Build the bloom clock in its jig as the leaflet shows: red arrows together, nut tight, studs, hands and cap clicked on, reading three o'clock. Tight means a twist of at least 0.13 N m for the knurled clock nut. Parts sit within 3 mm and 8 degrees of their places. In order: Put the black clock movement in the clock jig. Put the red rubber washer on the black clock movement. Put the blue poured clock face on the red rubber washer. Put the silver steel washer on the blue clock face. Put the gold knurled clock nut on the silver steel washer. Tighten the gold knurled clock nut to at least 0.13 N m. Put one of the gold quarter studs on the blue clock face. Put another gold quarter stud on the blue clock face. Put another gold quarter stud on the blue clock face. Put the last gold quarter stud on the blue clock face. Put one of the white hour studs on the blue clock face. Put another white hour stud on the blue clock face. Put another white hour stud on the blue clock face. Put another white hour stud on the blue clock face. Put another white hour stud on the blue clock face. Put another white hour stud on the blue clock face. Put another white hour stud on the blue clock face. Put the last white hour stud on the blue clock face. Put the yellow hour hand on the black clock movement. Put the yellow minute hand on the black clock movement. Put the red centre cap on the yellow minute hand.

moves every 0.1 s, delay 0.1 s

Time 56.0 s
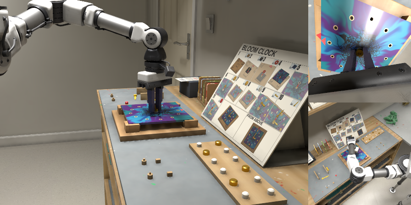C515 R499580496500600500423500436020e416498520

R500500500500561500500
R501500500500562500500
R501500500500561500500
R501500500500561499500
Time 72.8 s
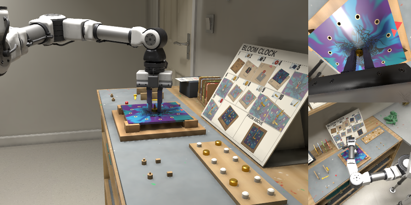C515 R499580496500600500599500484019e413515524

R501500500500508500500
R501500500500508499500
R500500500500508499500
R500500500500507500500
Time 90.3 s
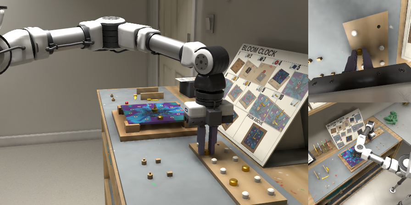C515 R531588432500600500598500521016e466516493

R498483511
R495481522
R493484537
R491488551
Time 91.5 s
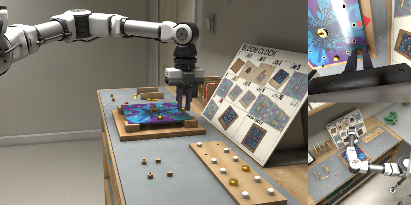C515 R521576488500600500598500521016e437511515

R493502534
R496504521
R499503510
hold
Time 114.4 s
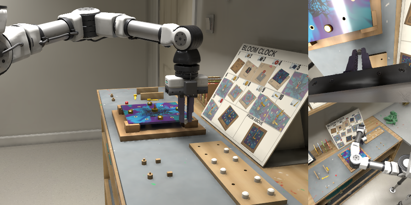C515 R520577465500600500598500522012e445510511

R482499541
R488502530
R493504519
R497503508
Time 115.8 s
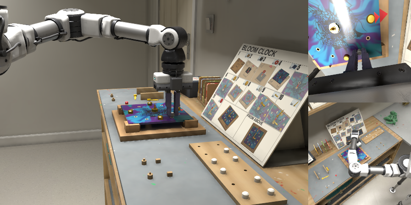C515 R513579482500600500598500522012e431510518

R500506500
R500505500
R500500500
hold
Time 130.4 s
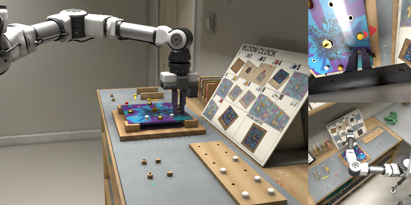C515 R518580490500600500598500522012e433511517

hold
hold
hold
R500501500500500500515
R500501500500500500512
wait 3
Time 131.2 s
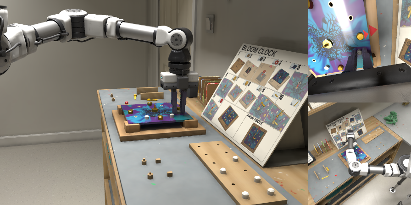C515 R518580490500600500598500522022e433511517

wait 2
R500496500
R500490500500500500508
R503486493
R508486482
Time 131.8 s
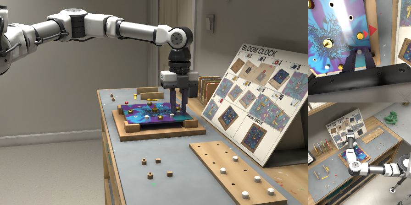C515 R518578490500600500598500522024e433510517

R514493467
R520501454
R524507446
R525508442
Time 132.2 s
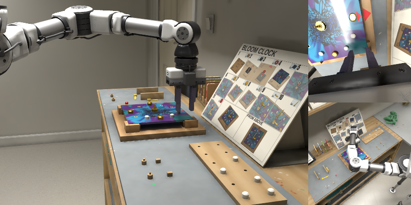C515 R524575478500600500598500522032e441508513

R525509442
R526509442
R526508442
R526508441
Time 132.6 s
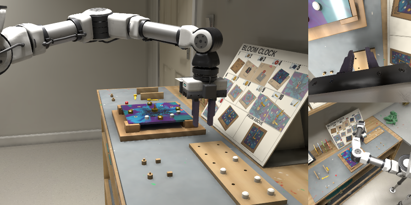C515 R534579454499600500598500522032e458511501

R524508444
R522507449
R518505460
R513504472
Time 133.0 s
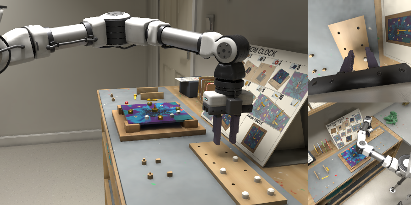C515 R544582431499600500598501522032e473514484

R507502485
R503501494
hold
hold
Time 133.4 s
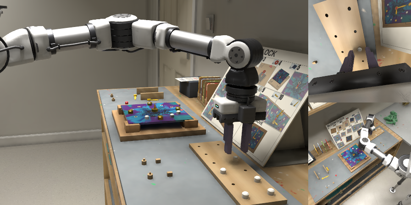C515 R548583423500600500598500522032e477515477

R499501500500500499493
R500505500
R500510500
R500512500
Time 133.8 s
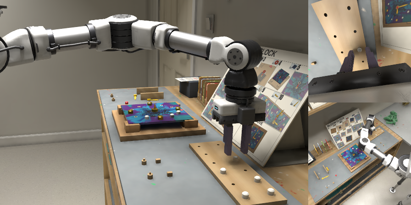C515 R548584423501600500598499522032e477515478

R500510500
R500506500
R500503500499500500476
hold
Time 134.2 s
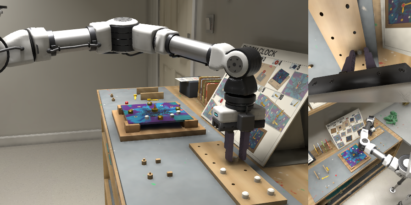C515 R548588423500600500598499522018e477517478

hold
hold
R500499500
R500494500
R499488501
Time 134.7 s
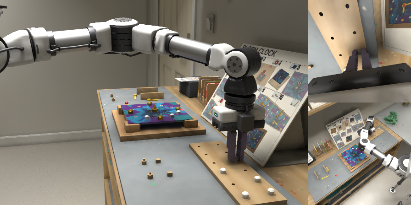C515 R548588423500600499598500522012e477517478

R491483508
R482482517
R470485530
R460490539
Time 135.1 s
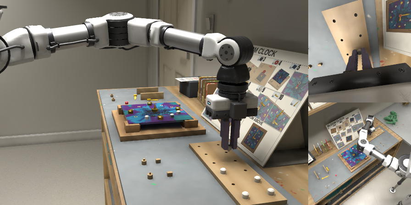C515 R543581428501600499598499522012e474514482

R454492544
R452493544
R452492545
R452493545
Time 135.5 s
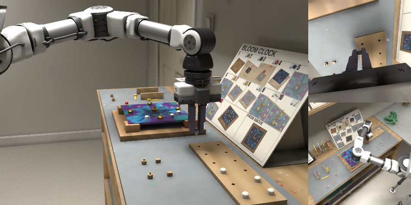C515 R524578445501600499598499522012e457509501

R452492545
R452493545
R452493545
R453495545501500501500
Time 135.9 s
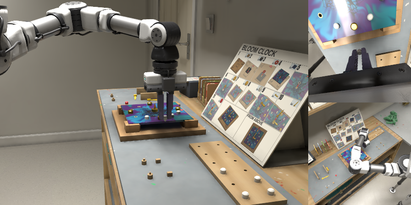C515 R504574464501600499598499522012e434505516

R455498543
R460502538500500501500
R472508526
R485512514
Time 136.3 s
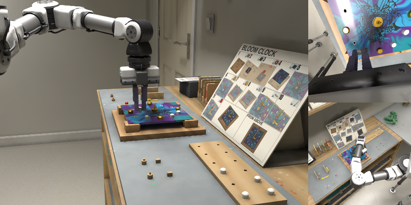C515 R486574481501600500598499522012e409504523

R495510505
hold
hold
hold
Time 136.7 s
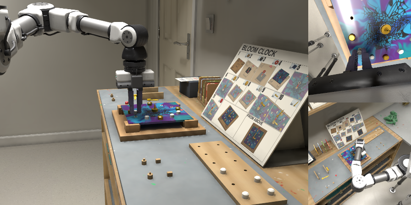C515 R484577483500600500598500522012e405506523

hold
R500502500
R501504500
R501506500
R500506500
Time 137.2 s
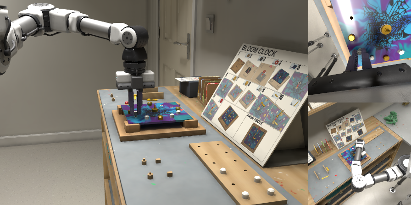C515 R484578483500600500598500522012e405506524

R500506500
R500506500
R500505500
R500500500
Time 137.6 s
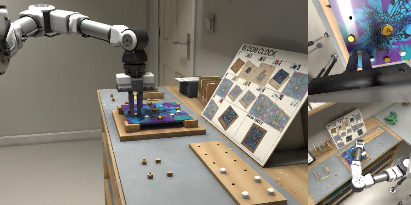C515 R484580483500600500598500522012e405507524

hold
hold
hold
hold
hold
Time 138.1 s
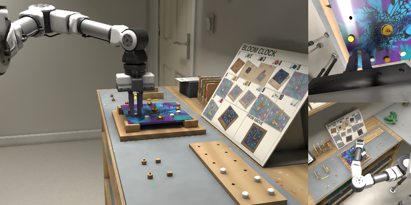C515 R484580483500600500598500522012e405507524

R500500500500500500514
R500500500500500500511
hold
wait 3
R500498500
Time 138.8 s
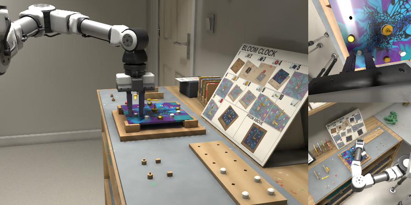C515 R484580483500600500598500522023e405507524

R500493500
R503488496500500500508
R510486486
R518490474
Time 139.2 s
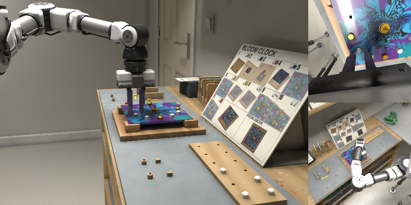C515 R485576482500600500598500522023e405505523

R528497461
R535503452
R538507447
R538507446
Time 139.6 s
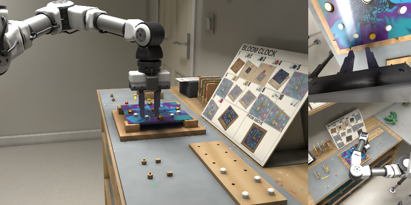C515 R497575465500600500598500522031e423504520

R538507445
R538506445
R538507445
R538507446
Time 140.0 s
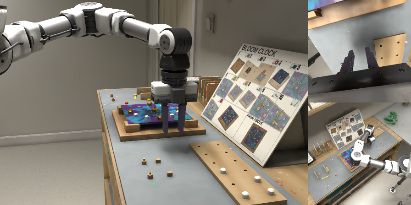C515 R513578442499600500598501522031e448506508

R538507446
R537506447
R535506450
R530505458
